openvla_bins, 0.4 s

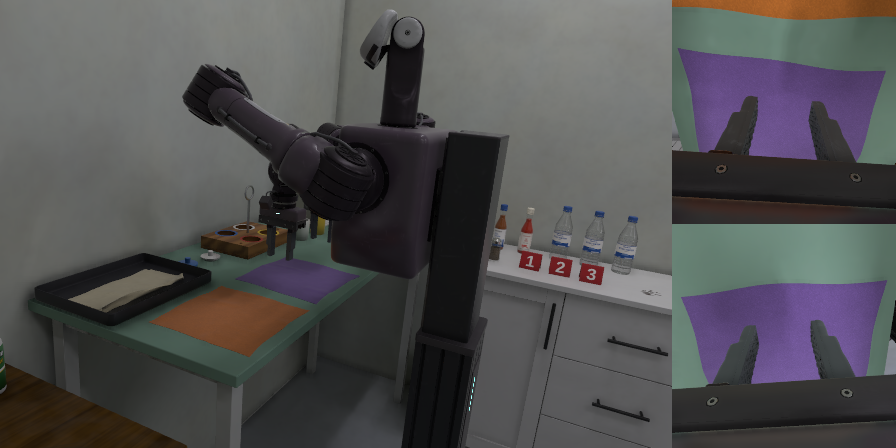R -40 35 1430, -8 97 24, 88 19 -44, 45. L -141 73 1249, -9 97 24, -88 -19 43, 44. Base. Camera 489, 8 -96 -25

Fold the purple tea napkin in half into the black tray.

128 135 130 128 128 128 104 128 134 129 128 128 128 103 128 128 128
